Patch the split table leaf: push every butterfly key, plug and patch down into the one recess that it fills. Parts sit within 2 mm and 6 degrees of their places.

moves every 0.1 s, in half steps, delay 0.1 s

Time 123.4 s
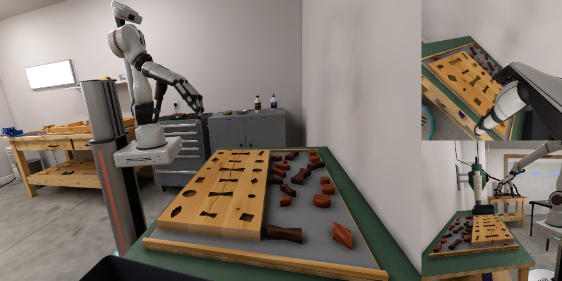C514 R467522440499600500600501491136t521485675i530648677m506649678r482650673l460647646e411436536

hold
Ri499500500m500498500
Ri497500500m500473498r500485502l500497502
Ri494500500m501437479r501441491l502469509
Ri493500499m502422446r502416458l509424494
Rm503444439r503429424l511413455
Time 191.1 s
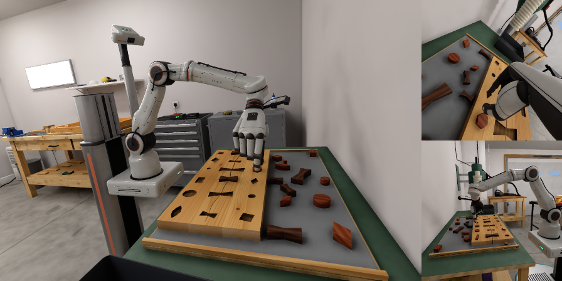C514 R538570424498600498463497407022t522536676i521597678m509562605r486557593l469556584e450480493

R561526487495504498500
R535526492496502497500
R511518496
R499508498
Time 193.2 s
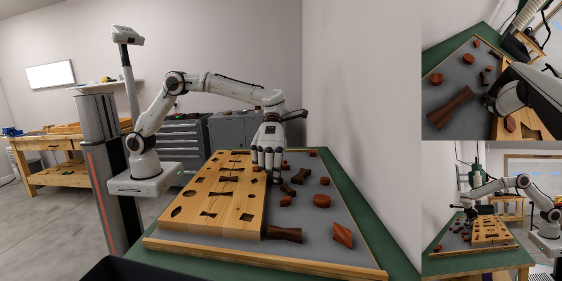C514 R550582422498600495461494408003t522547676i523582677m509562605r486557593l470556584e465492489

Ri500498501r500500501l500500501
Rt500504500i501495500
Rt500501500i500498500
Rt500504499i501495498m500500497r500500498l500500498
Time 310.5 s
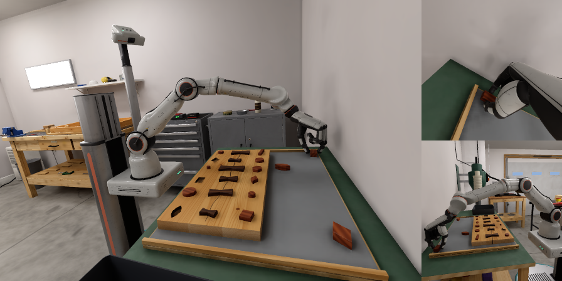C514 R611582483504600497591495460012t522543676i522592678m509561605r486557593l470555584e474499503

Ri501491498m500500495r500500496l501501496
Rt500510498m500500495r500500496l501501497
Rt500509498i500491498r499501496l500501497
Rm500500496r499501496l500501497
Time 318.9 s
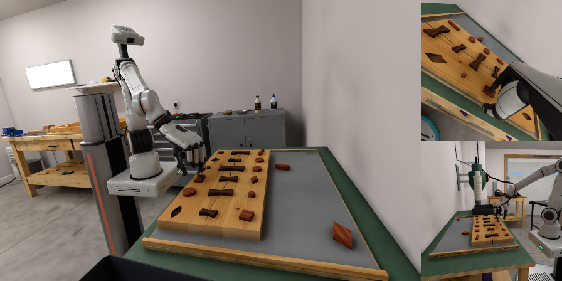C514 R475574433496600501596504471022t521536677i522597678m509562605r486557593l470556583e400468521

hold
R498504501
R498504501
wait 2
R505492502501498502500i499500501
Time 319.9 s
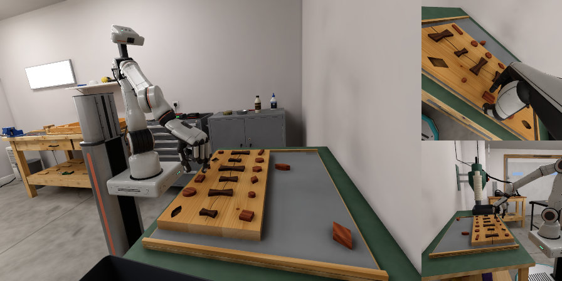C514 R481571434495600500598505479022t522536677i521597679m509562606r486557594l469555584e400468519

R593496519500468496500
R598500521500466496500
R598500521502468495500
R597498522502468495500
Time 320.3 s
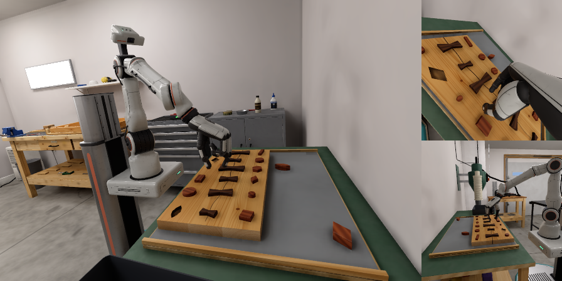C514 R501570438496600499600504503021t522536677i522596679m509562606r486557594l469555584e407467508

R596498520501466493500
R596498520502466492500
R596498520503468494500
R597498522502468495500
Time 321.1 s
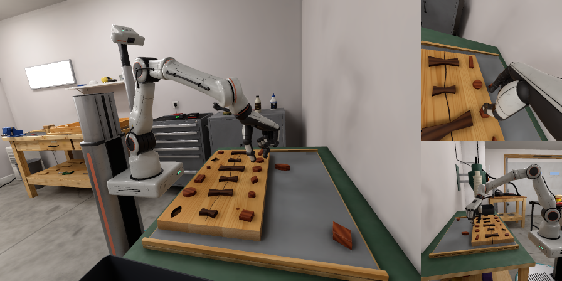C514 R544570447500600501586500551021t522536677i522596679m509562606r486557594l469555584e436476486

R590506519503470494500
R575516516503474494500
R554524511502482495500
R531524506503490496500
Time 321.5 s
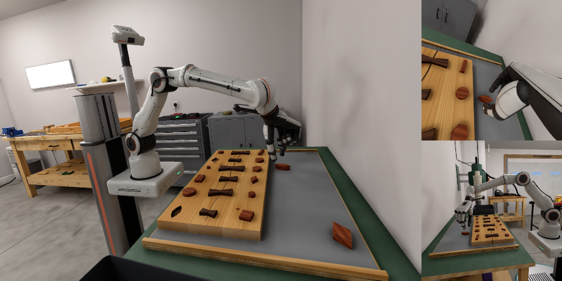C514 R562573451502600503573497569021t521536677i522596679m509562606r486557594l469555584e453488478

R511518503
R500508500
hold
hold
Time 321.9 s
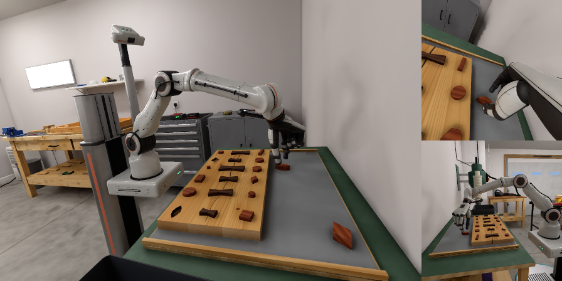C514 R565576452503600504571495571021t522536677i522596679m509562606r486557594l469555584e458492476

R498500501499500498500
hold
R498498501
hold
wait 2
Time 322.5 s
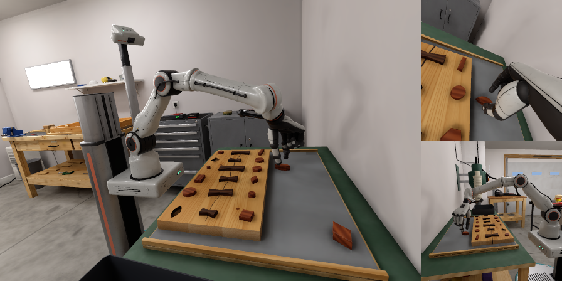C514 R565576452503600504571495571021t522536677i522596679m509562606r486557594l469555584e458491476

hold
R497498499
R496498500
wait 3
R498514501t500501500i500497499
R498530501500502500500t500505499i500494498m500500498r500500498l501500499
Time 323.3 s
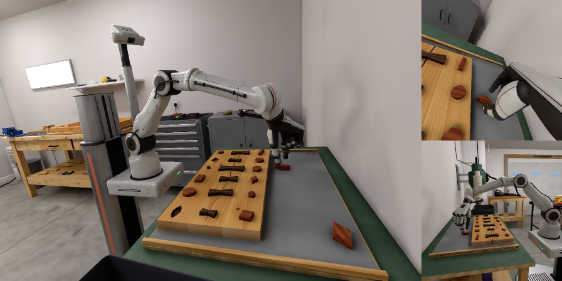C514 R565576452503600503571495571021t522536677i522596679m509562606r486557594l469555584e457491476

R498530501t500502500i500497500m499500500r499500500l501500500
R498520501i499500500
Rt500504499i500497499m500500499r500500499l500500499
Rt500501500i500499500m500500501r500500501l500500501
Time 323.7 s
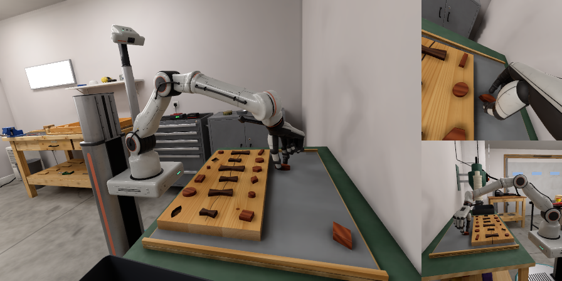C514 R565582452503600504571495570017t522539676i522593678m509562605r486557594l470555584e458492476

Rt500501500i500499500r501500500l500500501
Rt500503500i500497500m500500498r500500498l500500498
Rt500503500i500498500m500501500r500499500l501500500
Rt500503500i500497500m500500501r500500501
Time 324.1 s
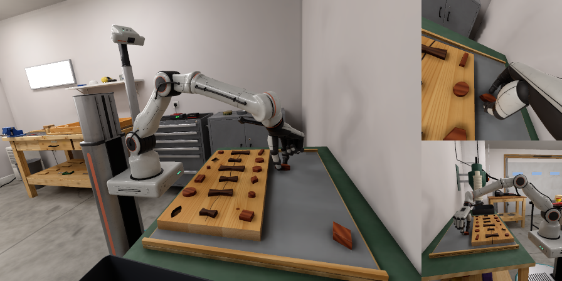C514 R565582452503600504571495570014t522541676i522591678m509561605r486557593l470555584e458492476

Rt500503501i500498501m500500502
Ri500497500
Rt500504500i500496500
Rt499501500i499499500
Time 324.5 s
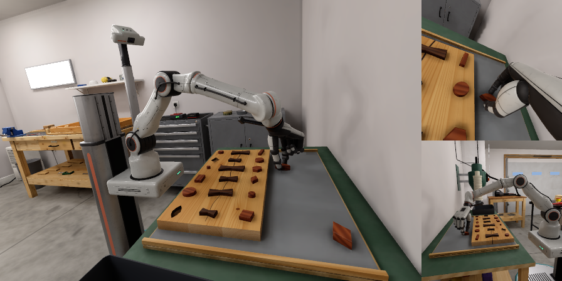C514 R565582452503600503571495570009t522545677i522589678m509562605r486557594l470555585e458492476

Rt500505499i500495499m500500499r500500499l500500499
Rt500510497i501490497m500500496r500500496l500500496
Rt501513496i502487496m500499495l501500496
Rm500500495r500500496l501501496
Rt501513496m500500495r499500496l501501496
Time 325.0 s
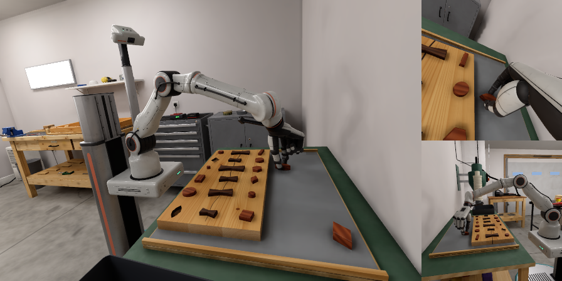C514 R565582452503600503571495570007t521546676i522587678m509561601r486557590l470555581e458492476

Rm500500495r499500496
Ri502488497m500500496r500501496l500501497
Rm500500496r500501496l500501497
R497492499m500500496r500501496l500501497
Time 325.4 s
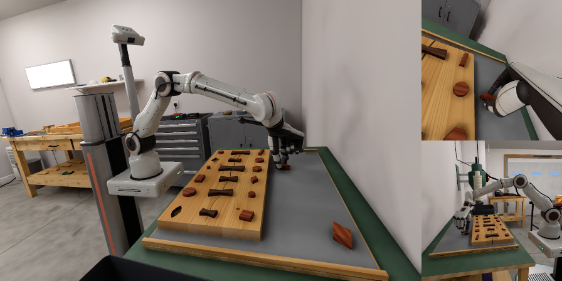C514 R565582452503600503571495570006t521547676i522587678m509562596r486557586l470557577e458492476

R497478499
R494458497500502500500t501512497m500501496r500501497l500501497
R483442489500506500500
R461442476500514500500r499502498l500501498
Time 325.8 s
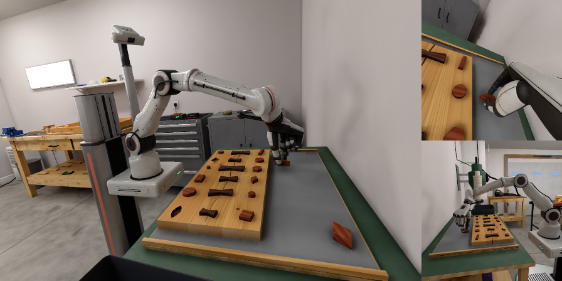C514 R564576451503600503572495569007t521547676i522587678m509562591r486558582l469558573e457491476

R437458457500522500500m500501498l500501499
R423480447501528502500
R415494442501532502500r500502499
R415498442499532503500
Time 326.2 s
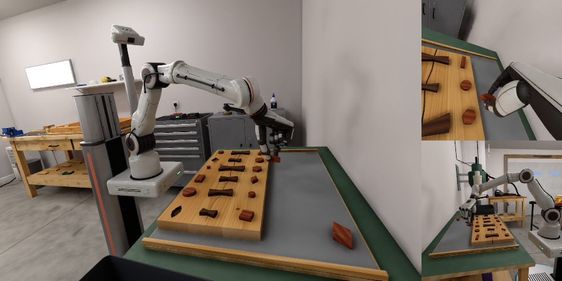C514 R550569441504600503583495555008t521547676i522587678m509564589r486560580l469559572e446483479

R416498444498530501500
R418498443498530501500
R415498442499530503500
R418498443499530503500
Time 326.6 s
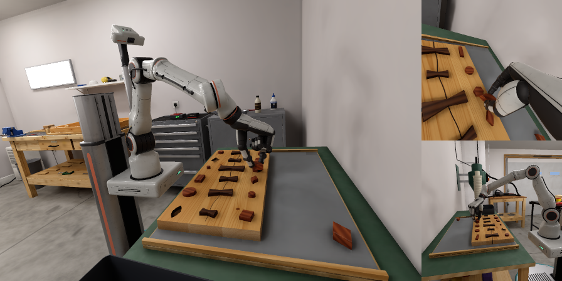C514 R532569428505600502594495534008t521547676i522587678m509564589r486561580l469559572e433476482

R418500443499530503500
R416500444499532503500
R416498444499532503500
R416498444499530503500
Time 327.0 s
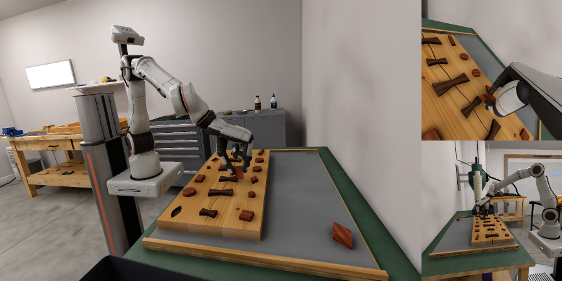C514 R514569415505600501599495510008t521547676i522587678m509564589r486561580l469559572e423472485

R418498443499530503500
R421498443499530503500
R418498443499532503500
R418500443499532503500
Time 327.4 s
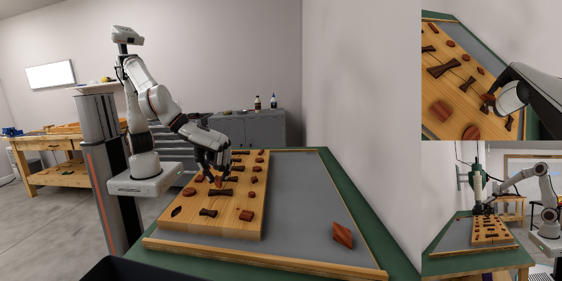C514 R496569403505600501599495486008t521547676i522587678m509564589r486561580l469559572e417470488

R418498443499530503500
R418500443497530504500
R418502443497530504500
R428508448499528503500
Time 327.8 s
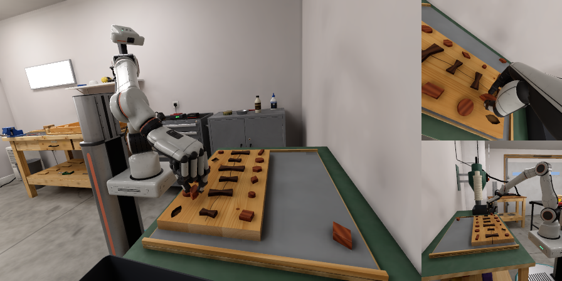C514 R478569390505600500593496463008t521547676i522587678m509564589r486561580l469559572e413470489

R443518459499522503500
R465522474499514503500
R485518490t502512497i501487496
R496512497
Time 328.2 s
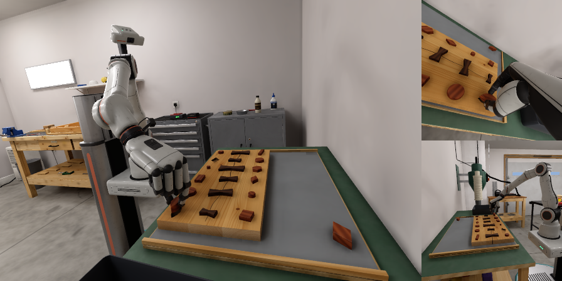C514 R467573382504600500587496450008t521547676i522587678m509564589r486561580l469559572e411470487

hold
R503500501498500501500
hold
hold
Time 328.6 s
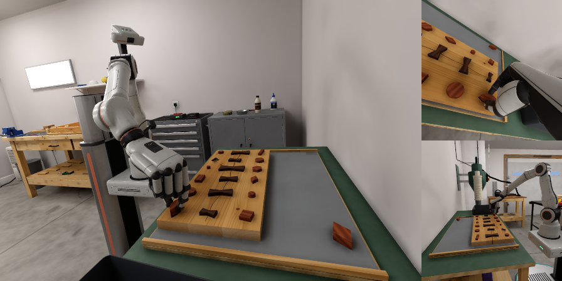C514 R467574382504600499587497450008t522546677i522587678m510564589r486561580l469559572e411470487

hold
hold
hold
R501498502
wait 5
R499500503
hold
hold
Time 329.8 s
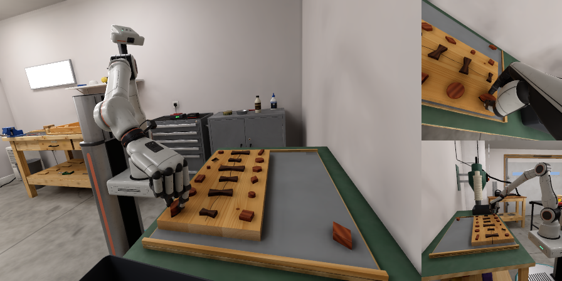C514 R467574382503600499587497450008t522546677i522587678m510564589r486561580l469559572e411470487

hold
R501500502
R499504503499498498500
R499506503
R498506501
R500506500
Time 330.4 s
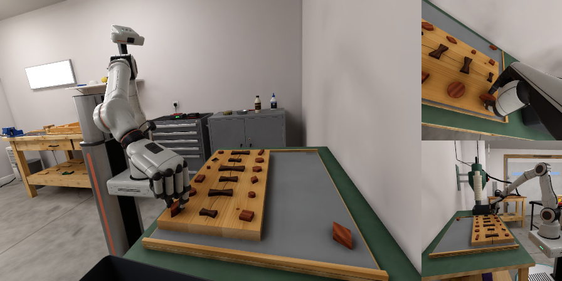C514 R467575382504600499587496451008t522546677i522587678m510564589r486561580l469559572e411470487

R500506500
R501504502
hold
hold
hold
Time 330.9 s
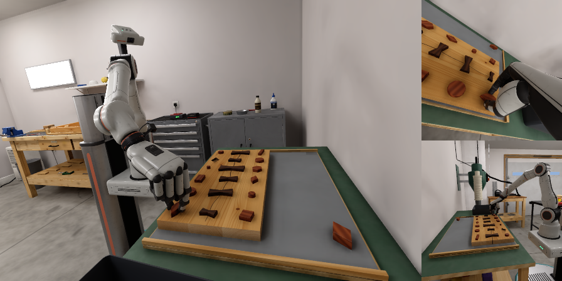C514 R467577382504600499587496451008t522546677i522587678m510564589r486561580l469559572e412470486

hold
Rt501506498i501493498
Rt500501500i500499500
Rt500499500i500501500
Rt500498500i500502500
Rt500497500i500502500
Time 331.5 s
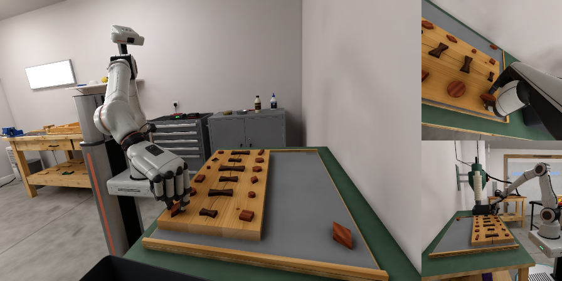C514 R467577382504600499587496451009t521546676i522589679m510564589r486561580l469559572e412470486

Rt500496500i499502499
Rt500492500i499505499m500499506r500497504l501498504
Rt500492501i500504500r500496505l500498504
Rt500492501m499498511r500497509l501497508
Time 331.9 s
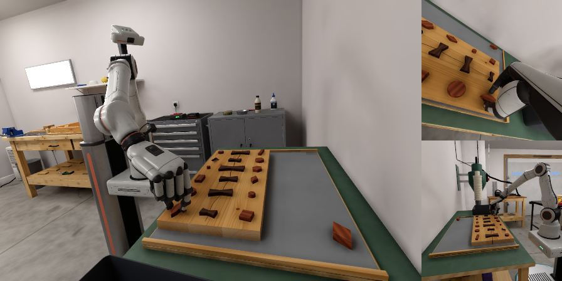C514 R468577382504600499587496451015t521542676i521593678m510563592r486559582l469558574e412470486

Rt500494501m499499506r500499506l500499505
R498494501t500492501i500501500l501499503
R497484502t500492501m500500503r500500503l501500502
R494476506501500502500t500497500m500500503r500500503l501500502
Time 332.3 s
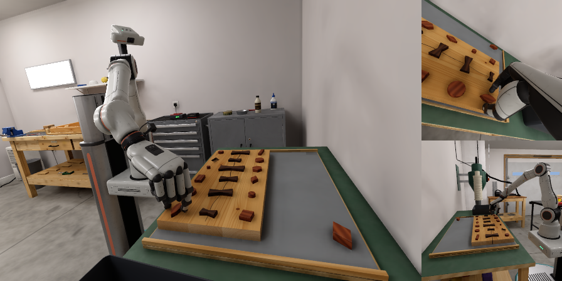C514 R467576382504600499587496451021t521536677i522595678m509561599r486557589l469556580e411470486

R487476510503500505500t500503500m500500503r500500503l500500502
R481486511503500510500m500500503r500500503l500500503
R476496514504500511500m500500503
R478506514503500510500m500501503
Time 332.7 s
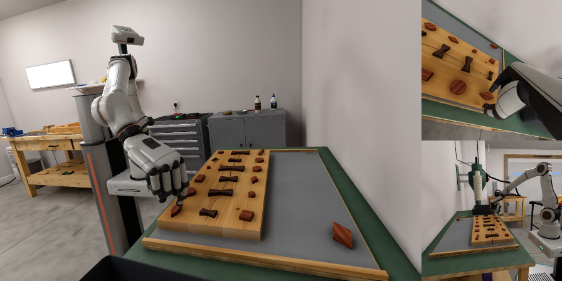C514 R464572384499600501587501451022t522536677i522596678m509561603r486557593l469556583e411470489

R487512510503500505500l501499501
R496510505
R498504501
Rm500500501
hold
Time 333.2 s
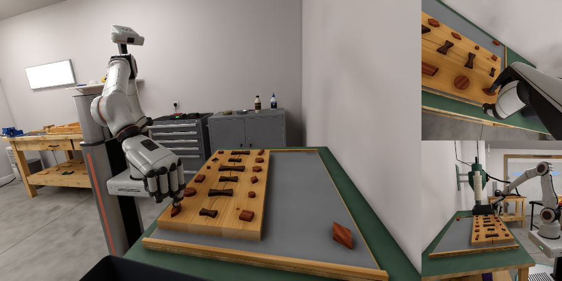C514 R461574386497600502587504451022t522536677i522596678m509561605r486557594l470555585e410469490

hold
Ri499500500
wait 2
R499492503
R499480503
R500462500
R500454500
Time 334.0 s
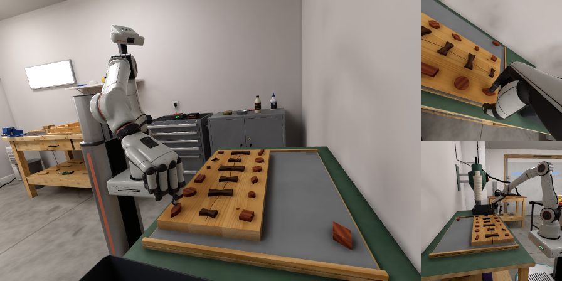C514 R461571386496600502587504451022t522536677i521597678m509561605r486557594l470555585e410469490

R501458502i500499500
R501470502
R501484502
hold
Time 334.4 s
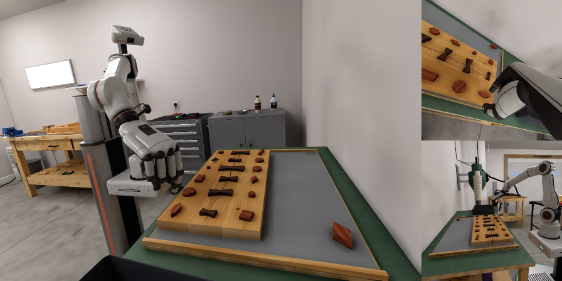C514 R461563386496600502587504451022t522536677i521596678m509561605r486557594l470555585e410469493

hold
hold
hold
B500496500
B500484500
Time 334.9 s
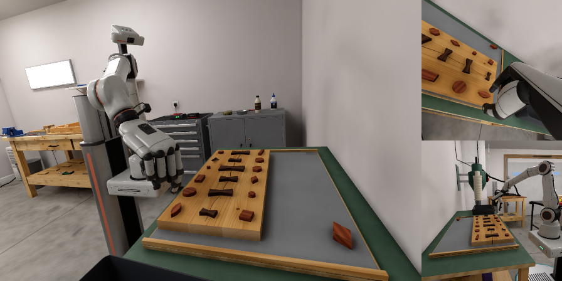C514 R461563386496600502587505451022t522536677i521596678m509561605r486557594l470555585e410469493

B501468499
B501455499
B501449500
B501452500
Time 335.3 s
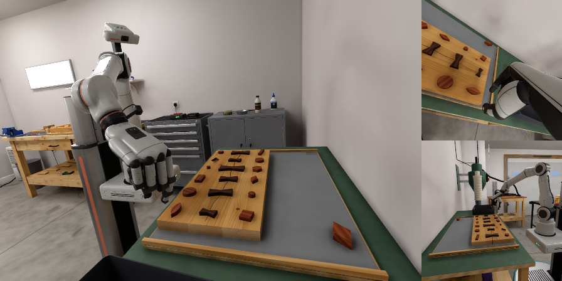C514 R457563371496600502587505451022t522536677i521596678m509561605r486557594l470555585e406469481

B501461499
R500498504 B501476499
hold
hold
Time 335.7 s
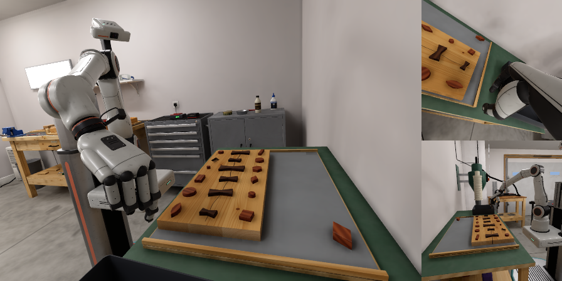C514 R452563357496600503587505451022t521536677i521596678m509561605r486557594l470555585e402469465

hold
hold
hold
hold
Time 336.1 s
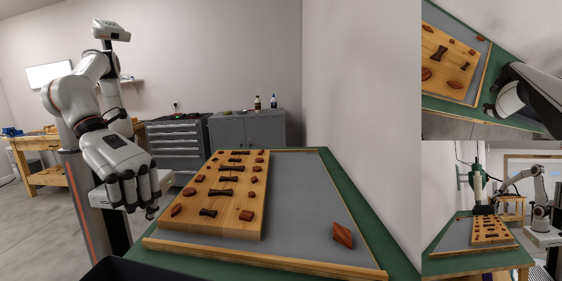C514 R453563357496600502587505451022t521536677i521596678m509561605r486557594l470555585e402469465

hold
R514500501t500498500i500502500
R531500499
R555502497499500498500
R573504496
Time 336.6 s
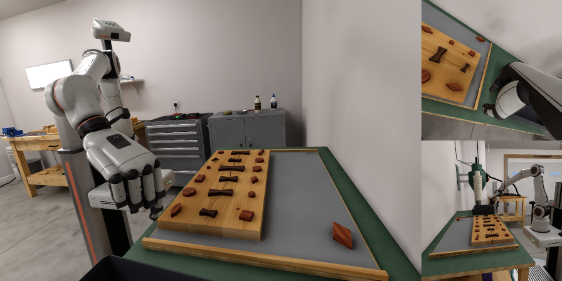C514 R456563357496600502587505451024t521535677i521598678m509561606r486557594l470555585e402469464

R589504496
R598506496496500497500
R605506495
R605506495497498495500
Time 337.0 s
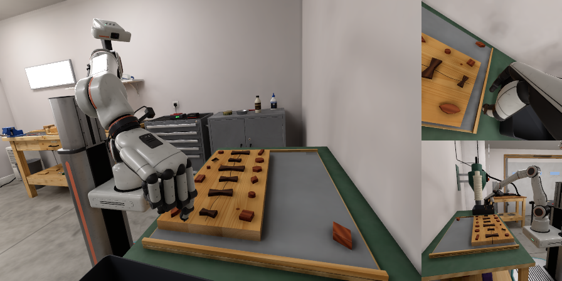C514 R475565356496600502587504451025t521534677i522598678m509562606r486557594l470555585e407471458

R602504494
R602506494497500495500
R602506494
R603506496497500495500
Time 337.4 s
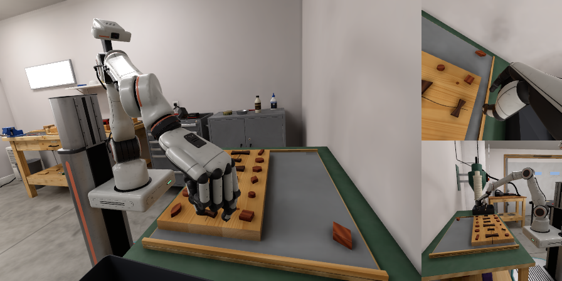C514 R497566354498600501587503452025t521534677i522598678m509562606r486557594l470555585e416474451

R602506494
R602506494496500493500
R602508494
R602508494495500496500
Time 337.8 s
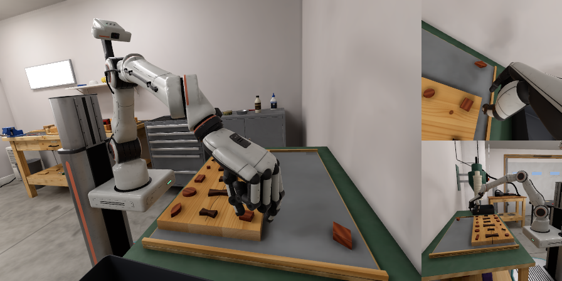C514 R517568353499600501588501452025t521534677i522598678m509562606r486557594l470555585e427480444

R602508494495500496500
R602508494496500493500
R600512495
R597514494497498495500
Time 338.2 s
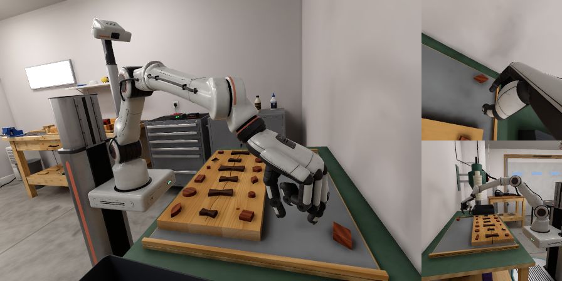C514 R542571351501600499588499452025t521534677i522598678m509562606r486557594l470555585e440490437

R585516496
R569514496497500495500
R542512497
R520510498
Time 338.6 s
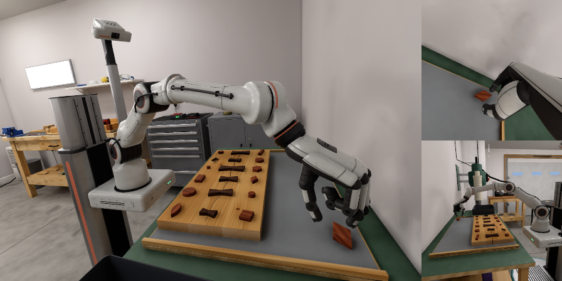C514 R561575350502600499588497453025t521534677i522598678m509562606r486557594l470555585e452504432

R508504498
R502500499
hold
hold
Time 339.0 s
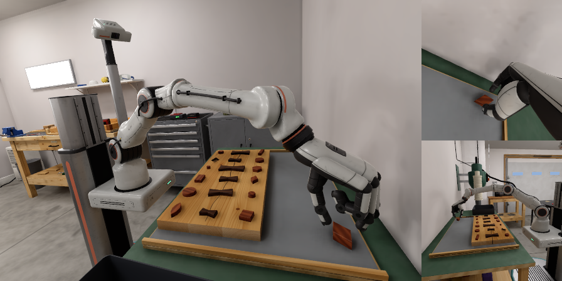C514 R564576350503600498588496453025t521534677i522598678m509562606r486557594l470555585e453507431

hold
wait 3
R497496502
hold
hold
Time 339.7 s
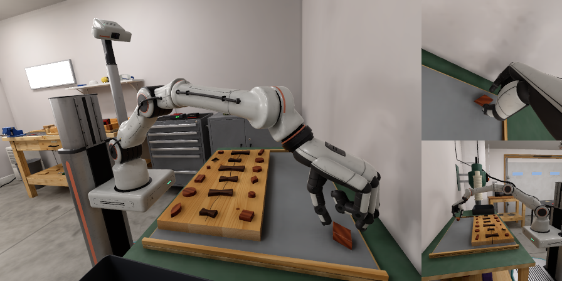C514 R564576350504600498588496453025t521534677i522598678m509562606r486557594l470555585e453506432

hold
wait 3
R499514503t500501500
R500530504t500503499i500498499
R500532504i500498500
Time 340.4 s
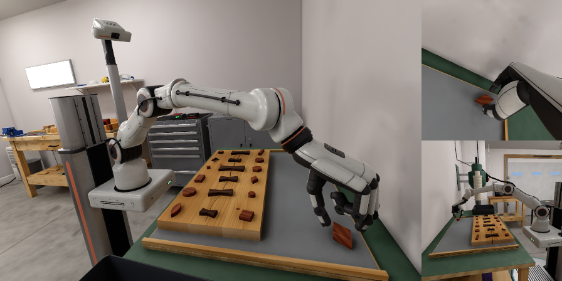C514 R564578350504600498588496453024t521534677i522598678m509562606r486557594l470555585e453506432

R499522503
R498508501497500499500
hold
hold
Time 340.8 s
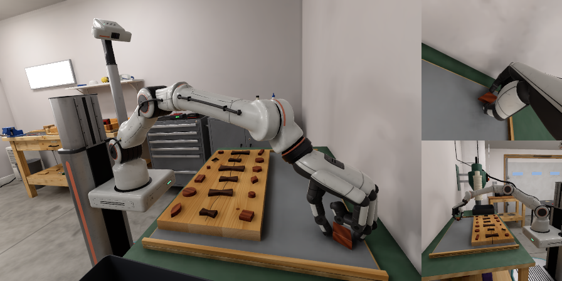C514 R564583350504600497588495453021t522537676i522597678m509561606r486557594l470555585e453507432

Rt500501500i500496499
Rt500503500i500494499
Ri500494500
Rt500503500
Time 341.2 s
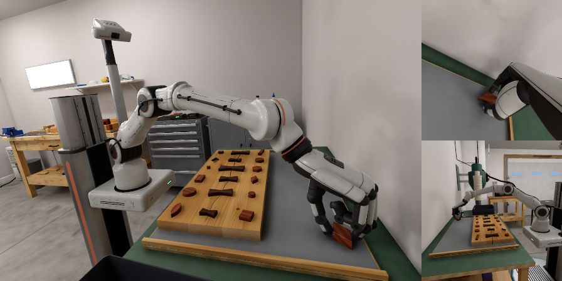C514 R564583350504600497588495453017t522539676i522593678m509561606r486557594l470555585e453506432

Rt500499500i499500500
Rt500504499i500496498m500500499r500500499l500501499
Rt500509498i501492497m500500495r500500496l501500496
Rt501512497i502489497l501501496
